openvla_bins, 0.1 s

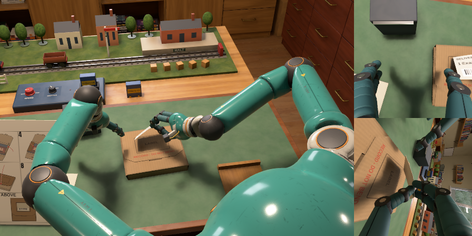R -66 25 1224, -69 -1 72, -36 -86 -36, 0, tips 0 -5 144, 12 6 146, -12 6 146. L -252 60 1202, -7 48 88, 98 -14 16, 126, tips 0 75 146, 12 -74 147, -12 -74 147. Base. Camera 920, 0 -76 -65

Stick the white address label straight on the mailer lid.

128 128 128 128 128 128 1 128 128 128 128 128 128 128 128 128 128 126 134 128 128 128 255 128 128 128 128 128 128 128 128 128 128 128 128
